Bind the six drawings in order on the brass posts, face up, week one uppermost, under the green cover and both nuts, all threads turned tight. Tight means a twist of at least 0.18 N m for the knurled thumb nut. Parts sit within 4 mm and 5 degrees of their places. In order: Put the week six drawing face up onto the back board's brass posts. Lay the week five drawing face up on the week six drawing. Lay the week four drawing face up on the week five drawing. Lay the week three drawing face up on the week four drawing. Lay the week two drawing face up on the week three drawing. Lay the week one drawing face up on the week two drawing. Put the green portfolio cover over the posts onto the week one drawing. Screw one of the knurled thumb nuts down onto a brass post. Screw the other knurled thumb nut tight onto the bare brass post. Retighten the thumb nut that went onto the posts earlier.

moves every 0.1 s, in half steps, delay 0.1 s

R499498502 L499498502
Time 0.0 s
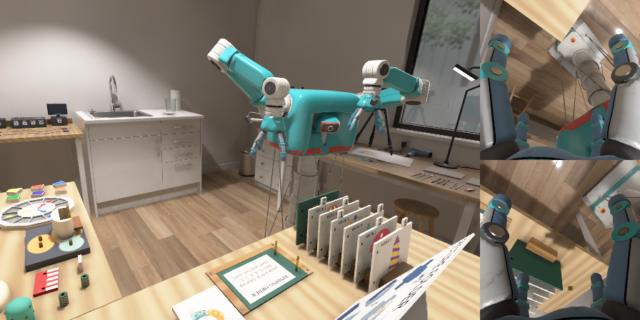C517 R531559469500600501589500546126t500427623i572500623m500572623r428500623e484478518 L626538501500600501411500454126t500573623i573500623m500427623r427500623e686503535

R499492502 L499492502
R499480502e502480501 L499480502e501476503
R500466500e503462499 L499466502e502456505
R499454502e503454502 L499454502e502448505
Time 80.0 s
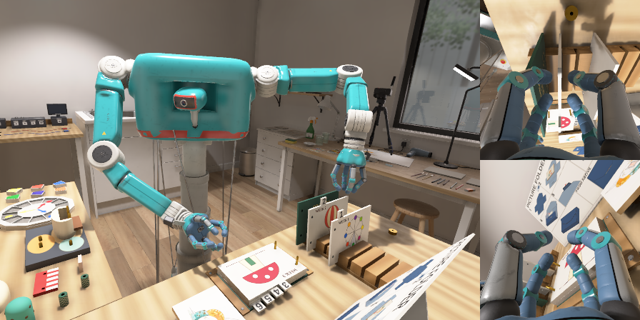C517 R492597397569484429526597503029t500479623i521500623m500521623r479500623e397565453 L590579443493598484598504482030t500522623i521500623m500478623r478500623e606494516

R502466505417510534500
R495462509419512535500 L499496502500500500500
R486460513420516533500
R481458514418516532500
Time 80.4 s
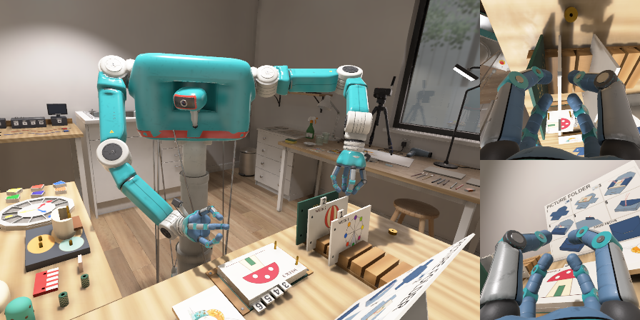C517 R492587399570457444496577436030t500478623i521500623m500521623r479500623e404563452 L591580443493598483598504482030t500522623i521500623m500478623r478500623e606495516

R477456517417516529500
R475456520417518525500
R474456522419518521500
R473458519424518517500
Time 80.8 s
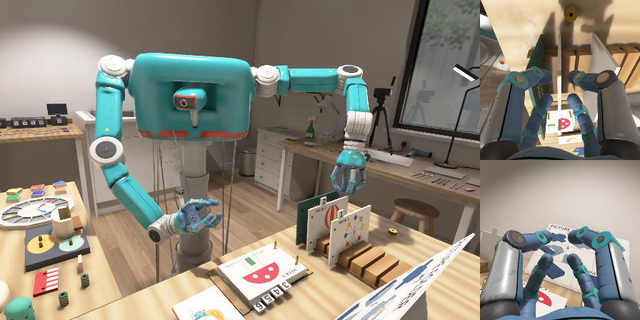C517 R487579403574443463477530407030t500478623i521500623m500521623r479500623e401561448 L591579443493598483598504482030t500522623i521500623m500478623r478500623e606495515

R475464516437516511500
R481470514450512507500
R490482510471506502500
hold
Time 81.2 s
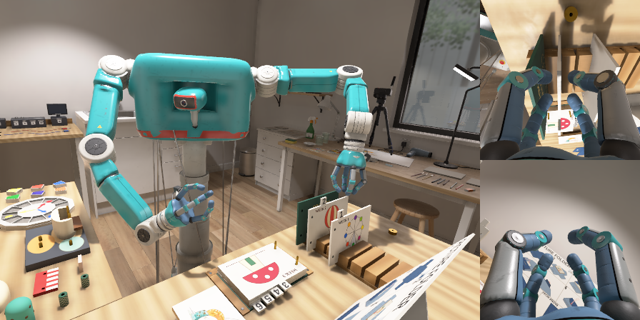C517 R482572407575436483466485407030t500478623i521500623m500521623r479500623e395558443 L590579443493598483598504482030t500522623i521500623m500478623r478500623e606495515

hold
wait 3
L500498500
L500500500
hold
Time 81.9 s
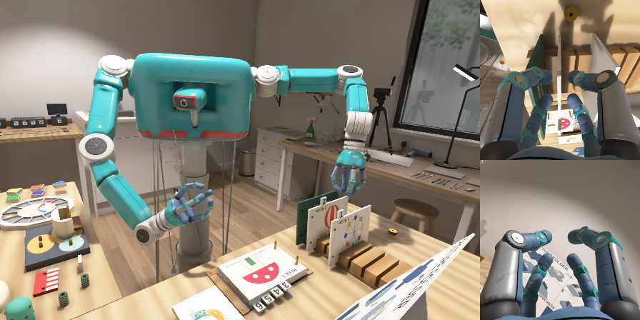C517 R482572407575436483466485407030t500478623i521500623m500521623r479500623e396558444 L591580443493598483598504482030t500522623i521500623m500478623r478500623e606495515

hold
hold
L498504499t500498500i496500499m500504499r505500499
L497514498t500494498i490500496m500510496r511500496
L495524497t500496500i496500500m500505500r505500500
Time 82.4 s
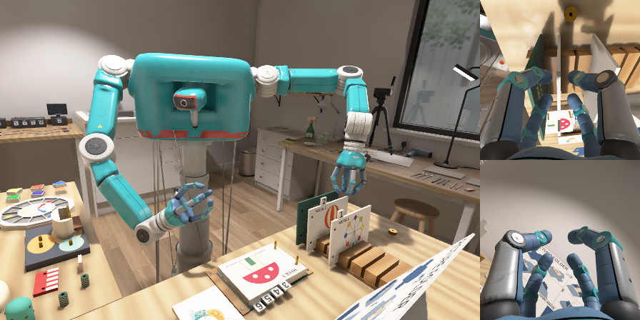C517 R482572407575436483466485407030t500478623i521500623m500521623r479500623e396558444 L590581442493598483598504482028t500521623i520500623m500479623r480500623e606496514

L496528495t500495498i493500498m500507498r507500497
L497524496t500489495i485500493m500515493r515500492
L498516499t500497501i498500501m500502501r502500501
Li503500503m500497503r495500503
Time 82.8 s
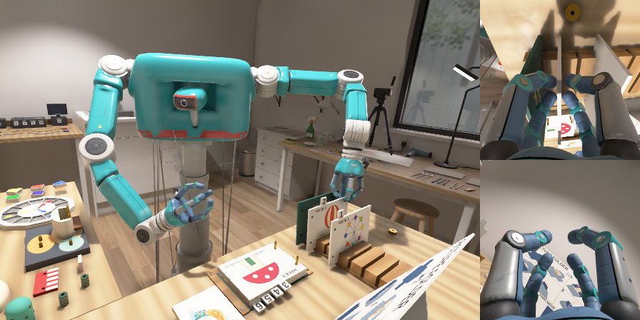C517 R482572407575436483466485407030t500478623i521500623m500521623r479500623e396558444 L590586441493598483598504482013t500514621i512500620m500488620r488500620e606499513

Lt500502501i499500500m500500501r501500500
Lt500492495i486500492m500513492r514500492
Lt500481488i472500481m500527481r528500481
Li474500481m500526481r527500481
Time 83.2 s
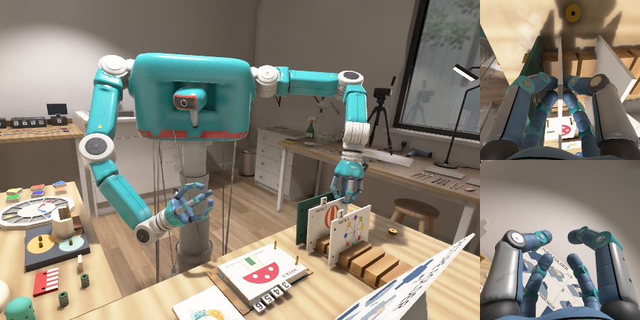C517 R482572407575436483466485407030t500478623i521500623m500521623r479500623e396558444 L590587441493598483598504482010t500512621i510500621m500489621r489500621e606500512

Li475500482m500524483
hold
L500492500
L498470503
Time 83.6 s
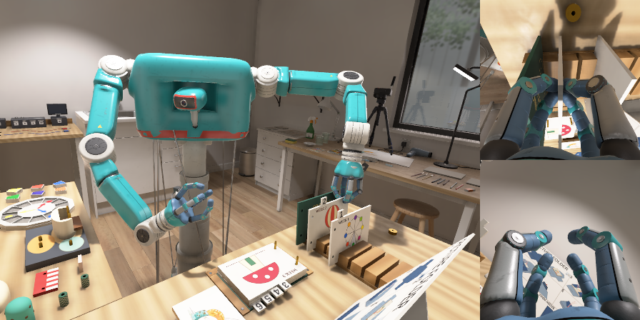C517 R482572407575436483466485407030t500478623i521500623m500521623r479500623e396558444 L589587441493598483598504482005t500509620i509500621m500491620r490500621e606500512

L497442505
L493414508
L489394508
L485386506
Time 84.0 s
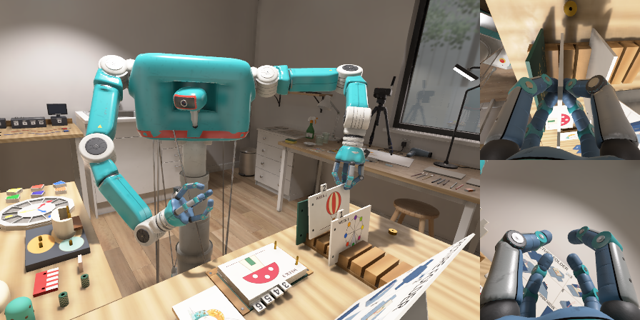C517 R482572407575436483466485407030t500478623i521500623m500521623r479500623e396558444 L588573442493598483598504482005t500509620i508500620m500491621r490500621e606494516

L481386501500498500500
L463396488504488505500
L441412474509474512500
L422440459517462519500
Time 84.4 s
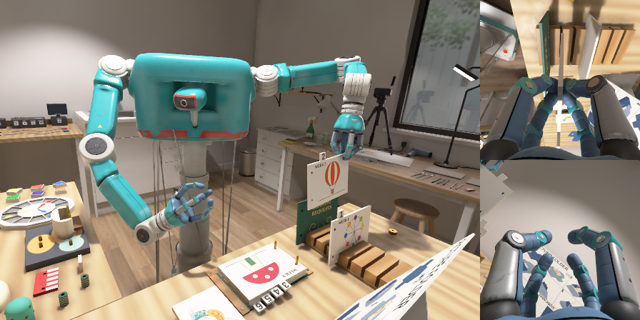C517 R482572407574436483466485407030t500478623i521500623m500521623r479500623e396558444 L580548440491599485599508493005t500509620i508500620m500491621r490500621e605485516

L412466449521452523500e492526408
L408486444524448523500
L406494443524446523500
L406498443523446524500
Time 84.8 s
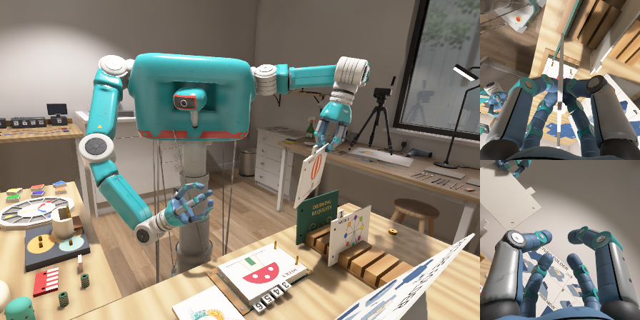C517 R482572407575436483466485407030t500478623i521500623m500521623r479500623e396558444 L559544428477597497592523533005t500509620i508500620m500491621r490500621e601492495

L407498441523446524500
L407498441522448526500t500486491r526499480
L406500443522450531500
L408500444520450534500
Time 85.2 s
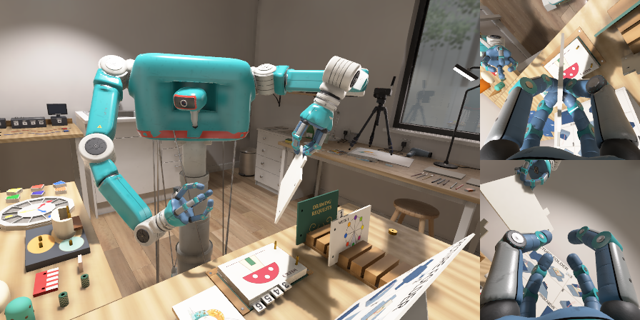C517 R482572407575436483466485407030t500478623i521500623m500521623r479500623e396558443 L538544414458591501565530569005t500509620i508500620m500491621r490500621e593499478

L409502445520452534500e464528450
L414504450520458534500e464530457
L418506454519464531500e464532462
L432512469514472524500
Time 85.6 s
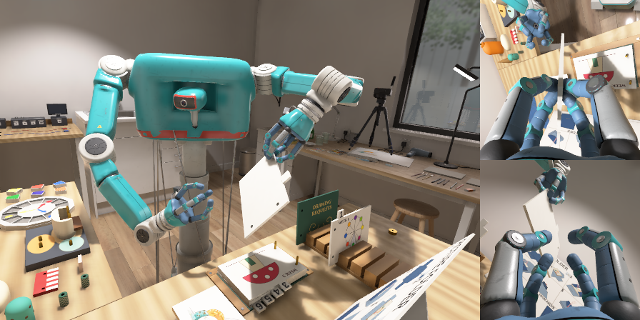C517 R482572407574436483466485407030t500478623i521500623m500521623r479500623e396558444 L521544403439579498535530589005t500509620i508500620m500491621r490500621e587504470

L450514483510482515500
L473506494505492507500
hold
Li476499481m499524482r527499479
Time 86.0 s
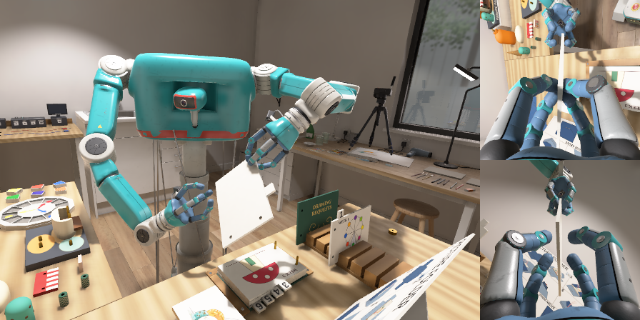C517 R482572407575436483466485407030t500478623i521500623m500521623r479500623e396558444 L512547399431573496522526594005t500509620i508500620m500491621r490500621e582509465

hold
Rt500501500i499500500r501500500
R506492506m500499500
R514484508499500502500
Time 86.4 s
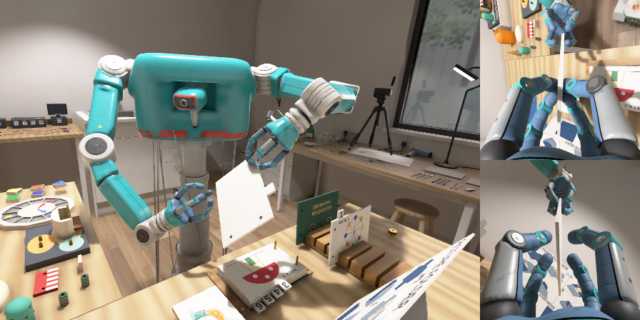C517 R483572407575436483466485407029t500479623i521500623m500521623r479500623e396558444 L512547400431573496522526594005t500509620i508500620m500491621r490500621e582509465

R520476505497502501500
R525472500t500504500i496500500m500497500r504500500
R531472497t500503499i496500499m500497499r503500499
R530474496t500510495i485500493m500486494r514500493 Li476499482m499524482r527499479
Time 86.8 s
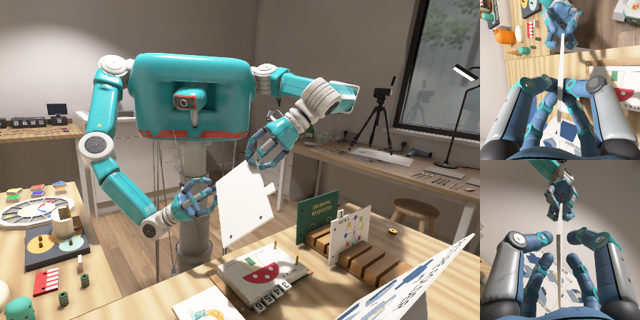C517 R487568407575436483465484408025t500481623i519500623m500520623r481500623e396557442 L512547400432573496522526594005t500509620i508500620m500491621r490500621e582509465

R521478496t500503499i496500499m500497499r504500499 Lt500487492i476499482m499524482r527499479
R513484498t500510496i487500494m500487494r514500494 Li476499481m499524482r527499478
Rt500514492i481500488m500481488r520500488 Li476499481m499524482r527499478
Ri480500487r520500487 Li476499482m499524483r527499479
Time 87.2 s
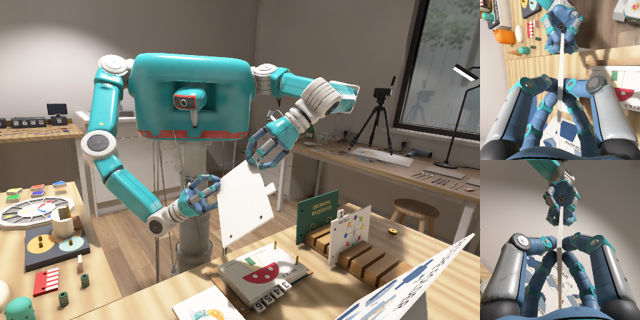C517 R492564406575436483465484408007t500490620i510500619m500510619r490500619e399555441 L512547400431573496522526594005t500510620i508500620m500491621r490500621e582509465

R501496503t500512492i480500486m500482488r520500486 Li476499482m499524482r527499479
Rt500514491i478500483m500480485r522500483 Li476499481m499524482r527499478
Rm500479485r523500483 Li476499481m499524482r527499478
Ri477500483 Li476499482m499524482r527499478
Li476499482m499524482r527499478
Li476499482m499524482r527499478
Li476499482m499524482r527499478
Li476499482m499524482r527499478
Li476498482m499524482r527499478
Lt500490494i481499487m499519487r522499484
Lt500496498i493500496m500507496r508500495
Lt500501500i501500500m500499500r499500500
Lt500502500i502500500m500498500r498500500
Lt500503500i503500500m500497500r497500500
Lt500504500i504500500m500496500r496500500
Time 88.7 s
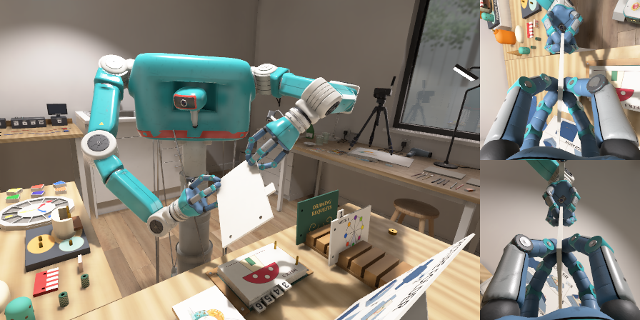C517 R492564406574435483465484408006t500490619i509500619m500510619r490500619e399556441 L512547400431573496522526594009t500511621i510500621m500489621r489500621e582509465

hold
Lt500502500r497500500
hold
hold
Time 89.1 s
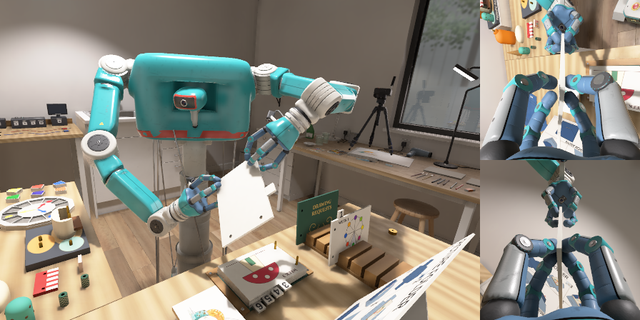C517 R492564406574436483465484408006t500490619i509500619m500510619r490500619e399556441 L512547400432573495522526594016t500515621i514500621m500486621r485500621e582509465

hold
L505490503t500500499r501500500
L514480503
L528468504
R495498502502498501500 L535462503498502499500t500499500i499500500m500501500
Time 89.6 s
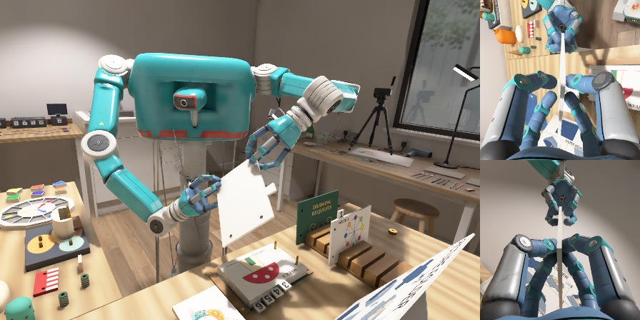C517 R492564406574436483465484408006t500490619i509500619m500510619r490500619e399556441 L514544400431573495522526594017t500516621i514500621m500486621r484500621e584507466

R477502501510496503500 L532470500496508495500
R454504500521492507500 L524488498493516487500t500500501i502500501m500498501r498500501
R438494493541486513500 L512508495491524479500t500502501i504500501m500496501r497500501
R431480489556482515500e378458473 L502524492490530476500t500503502i505500502m500495502r496500502
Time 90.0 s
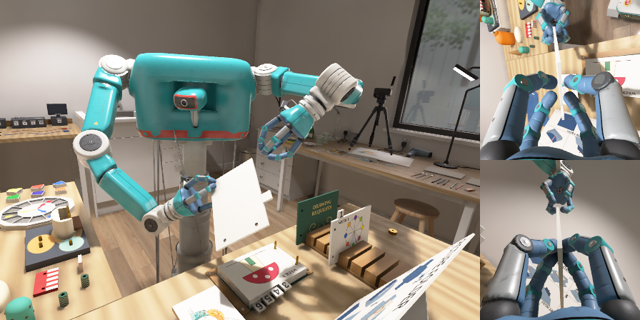C517 R485565406578442478470495405006t500491619i509500619m500510619r490500619e385554439 L521541399436577498532528591017t500516621i514500621m500485622r484500621e583504465

R439476486567482512500e391450478 L499532490490534474500t500503502
R455480486572484506500e417456488 L498538492490538474500i503500501
R477490485574488498500 L498540492491538475500
R494504483576492492500 L499540490491538475500t500501500m500499500r499500500
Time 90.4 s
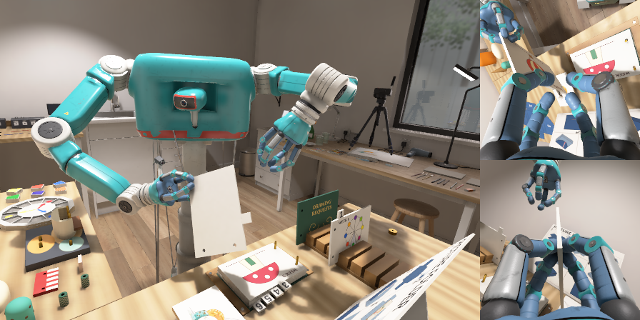C517 R474562402586462465479536409006t500491619i509500619m500510619r490500619e368546436 L521548398451587506557526578024t500519623i518500623m500482623r481500623e577503460

R507518479577496486500 L500542491493540476500
R517524478575500480500 L502544492493540476500
R528530479574504475500 L504546493493538476500
R532534479573506472500 L506546494495538476500e462502479
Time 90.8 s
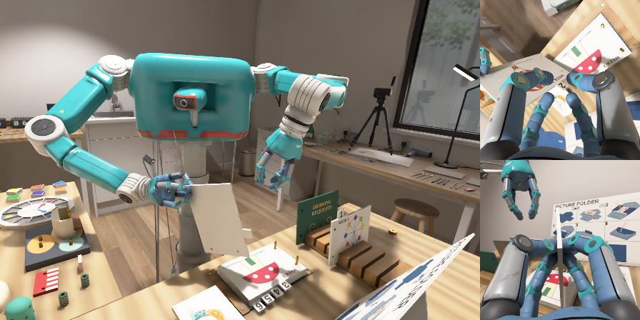C517 R475566397585479451488582444006t500491619i509500619m500510619r490500619e366546437 L522558395471595513581517556025t500520623i519500623m500481623r481500623e568504453

R537540479573508468500 L507546495498540476500
R540544477571512464500 L509546496499540477500
R542550478567514462500 L509546496499540477500
R542554478565516461500 L510542494501538478500
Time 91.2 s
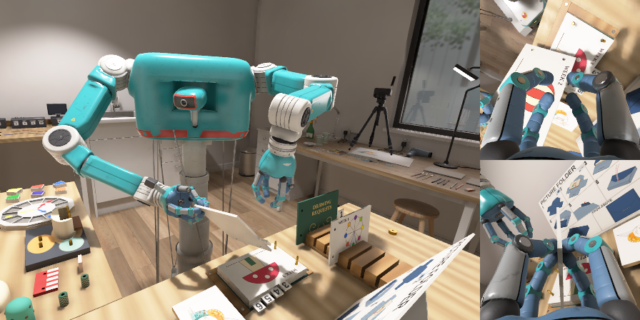C517 R483576391578491438509600497006t500491619i509500619m500510619r490500619e376554441 L524569394493598517596502528026t500520623i519500623m500481623r480500623e559506449

R539564480559516460500 L509538496502534480500
R532568484550514464500 L508534498503528483500
R521560491534510476500 L508528498502524488500
R511546497517506486500 L507522499501518489500
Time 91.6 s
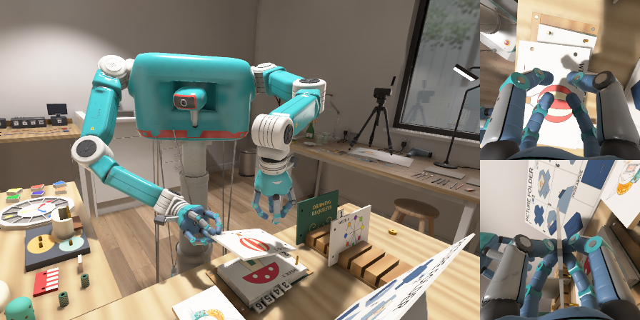C517 R492590386569500427539584537006t500491619i509500619m500510619r490500619e392561447 L527579393513598518599487502026t500520623i519500623m500481623r480500623e551509446

R503524502i478500483m500478484 L502510501501510494500
R501504503
hold
R499496502502500501500
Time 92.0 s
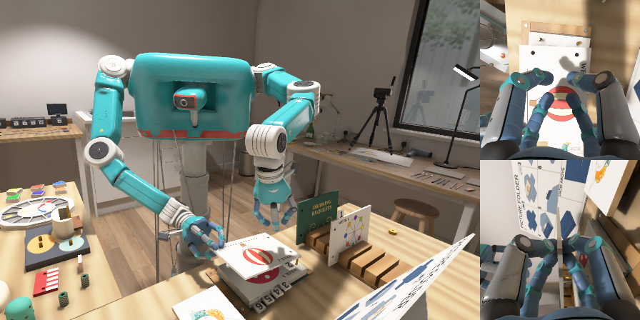C517 R493597385567502426545579542006t500491619i509500619m500510619r490500619e398562449 L527582392519597518598482493026t500520623i519500623m500481623r480500623e548511445

hold
R499496502
R501496503
R508498507 L502498501
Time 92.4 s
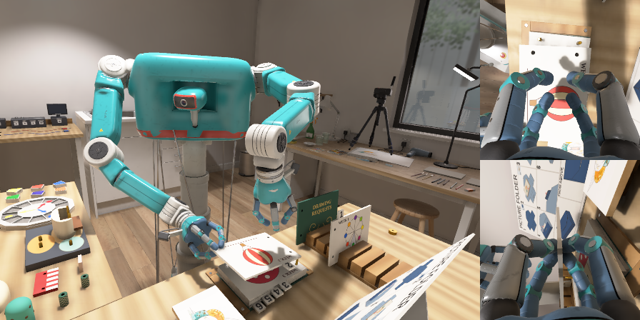C517 R493597385567503426544579543006t500491619i509500619m500510619r490500619e398562449 L527582392519597517598482493026t500520623i519500623m500481623r480500623e548511445

R516500513501504498500
R520504518502506497500
R522506519
R516508513501502498500
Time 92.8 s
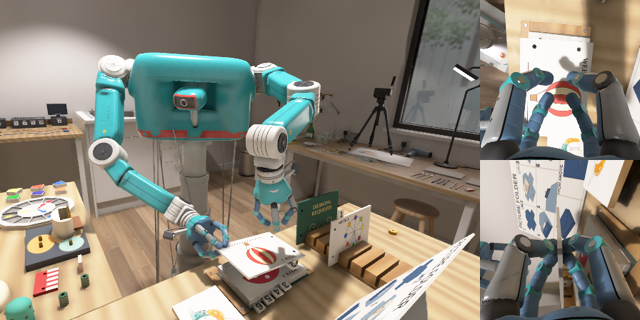C517 R496598387565502424546578542006t500491619i509500619m500510619r490500619e401563451 L528582392519597517598482493026t500520623i519500623m500481623r480500623e548511445

R508508507
hold
hold
hold
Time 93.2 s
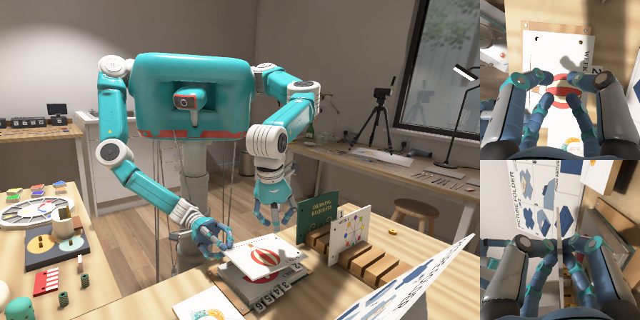C517 R498600389565502424547577542006t500491619i509500619m500510619r490500619e405563452 L528582392519597517598482493026t500520623i519500623m500481623r480500623e548511445

R498498503
R498500503
R498504503
R499508502
R499510502
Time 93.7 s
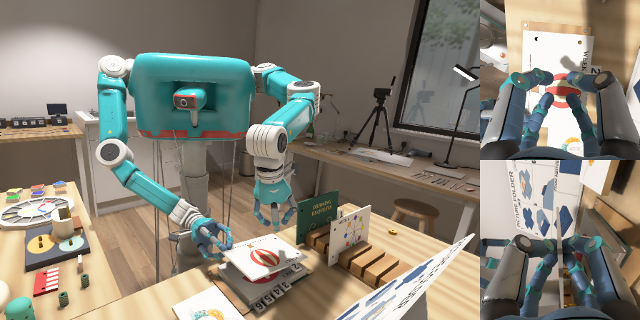C517 R498601389565502424547577542006t500491619i509500619m500510619r490500619e405563453 L528582392519597517598482493026t500520623i519500623m500481623r480500623e548511445

R499512502
R499512502499502502500
R501508503
R501504503
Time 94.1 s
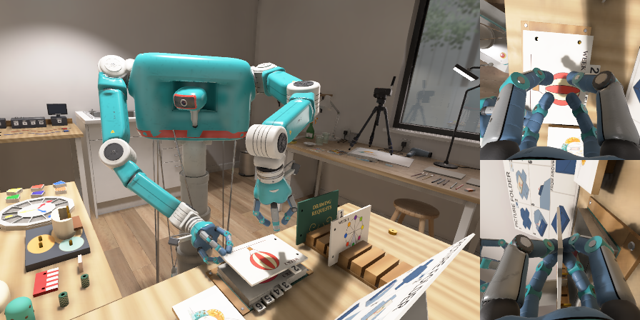C517 R498604389564502423548577542005t500491619i509500620m500509619r489500620e408563453 L528582392519597517598482493026t500520623i519500623m500481623r480500623e548511445

hold
hold
hold
R497502501504500500500t500511493i483500488m500483489r518500488 L525486516500500516500t500502500i502500500m500498500r498500500
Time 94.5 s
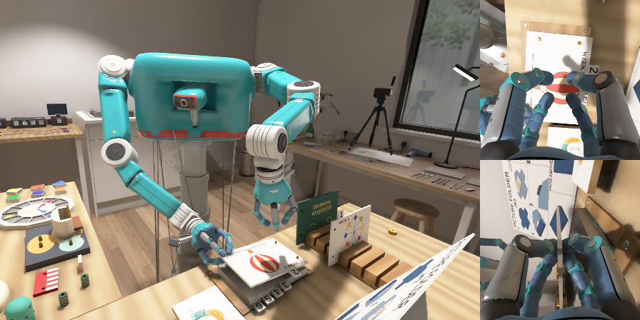C517 R498604389564502423547578542005t500491619i509500619m500509619r490500620e408563454 L528582392519597517598482493026t500520623i519500623m500481623r480500623e548511445

R497506501510500499500t500504498i494500497m500494497r507500497 L551476531499500531500
R500506500510500499500t500499500i501500500m500501500r499500500 L577468543497500542500i502500500m500498500e631486561
R498504503507500499500 L586466548494502547500e631488578
R493500508 L590466548492502543500e615494585
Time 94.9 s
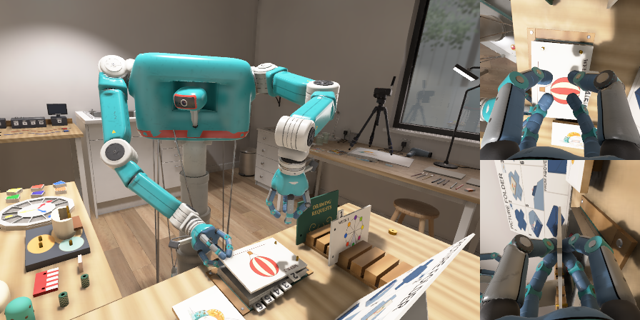C517 R498606389564507424548575547007t500489620i510500620m500510619r489500620e407564453 L540577399495599515600506493029t500522623i521500623m500479623r479500623e574508458

R488500514i499500500r501500500 L592470549489502535500e597494589
R481498522t500502499m500499499 L593474547487502523500e581488589
R474494531i498500499r502500499 L593478547486502513500e566484583
R474492529i497500498m500498499e462510506 L594480545484502500500
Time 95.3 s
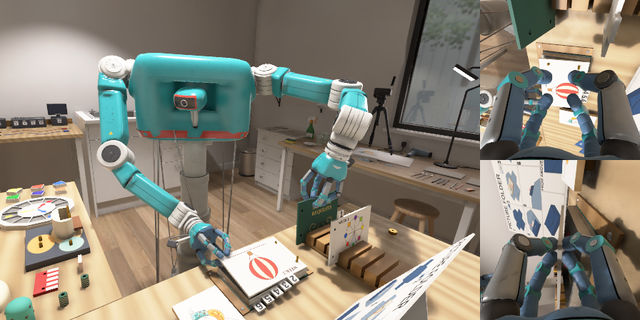C517 R495607393564508424548574548008t500489620i511500621m500511619r488500621e400567455 L560571409473596507596527489030t500522623i521500623m500479623r479500623e592506477

R480490523496500503500t500500501i500500499m500500501r500500499 L595486544481502489500
R490470517479498509500t500496502i504500502m500504503r497500502 L596494542478502481500
R495450513461496517500t500490503i510500503m500510503r491500503 L592504540479502479500
R500450509440498526500t500490503i510500503m500510503r490500503 L581518531482502479500
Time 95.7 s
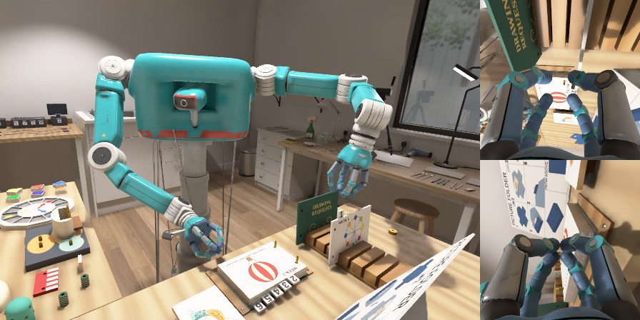C517 R491604397564505423545578543008t500489620i510500620m500511620r489500620e396567456 L578569417480598494597519485030t500522623i521500623m500478623r479500623e600501490

R504458505425500532500t500492502i508500502m500508502 L567534524485502482500
R506466501420504536500i505500501 L543542513492500489500
R505470503420508536500i503500501 L519540504496500495500
R499468506419510538500m500502500 L504522497
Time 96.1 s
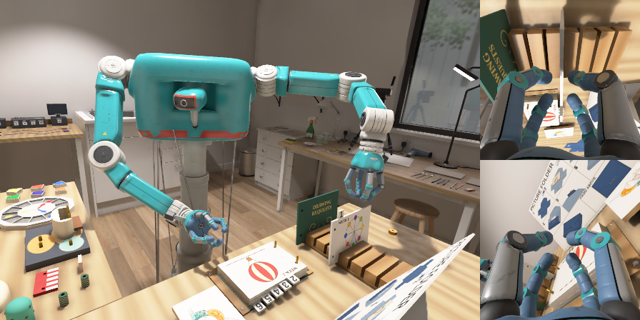C517 R492594398566480427524597495027t500479623i520500623m500520623r480500623e398566454 L593576422492598484598505482030t500522623i521500623m500478623r479500623e603501499

R492464510419512538500r499500500 L500506500
R487460511418514537500m500501500
R483460514419516535500
R480460516418516532500
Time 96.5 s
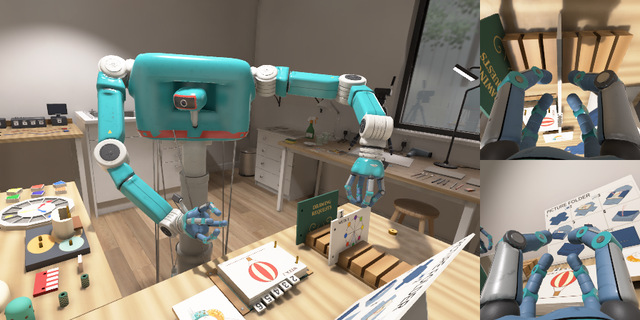C517 R491586400568456442496577437029t500479623i521500623m500522623r479500623e402564452 L594580422493598483598504482030t500522623i521500623m500478623r479500623e603503499

R476458519418516528500
R474458518420516524500
R476460519423516519500
R479466518436514512500
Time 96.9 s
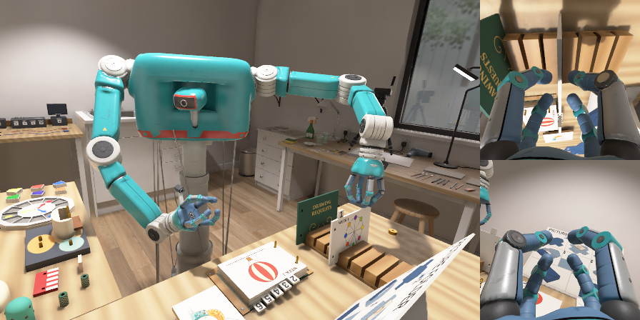C517 R486578404573441465474523406030t500479623i521500623m500522623r478500623e398560446 L594580422493598483598504482030t500522623i521500623m500478623r479500623e603503499

R483472514450510507500
R489484508473506503500
R496494503490502501500
hold
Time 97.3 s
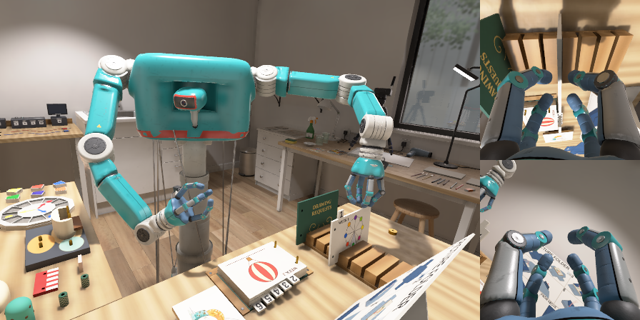C517 R482572408575436483466486407030t500479623i521500623m500522623r478500623e395558443 L594579422493598483598504482030t500522623i521500623m500478623r479500623e603503499

hold
L498506499i499500500m500501500r501500500
L498516499t500496498i493500497m500507497r507500497
L499526497t500497500i497500500m500503500r503500500
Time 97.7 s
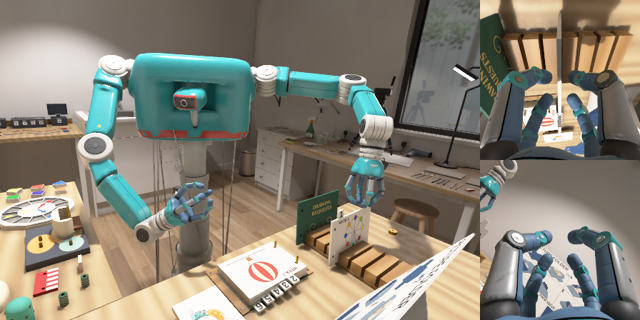C517 R482572408575436483466485407030t500479623i521500623m500522623r478500623e395558443 L594580422493598483598504482030t500522623i521500623m500479623r479500623e603503499

L497530496t500496500i497500500m500504500r503500500
L497524496t500498501
L498516499t500497499i494500498m500506498r506500498
Lt500490495i484500492m500516492r516500492
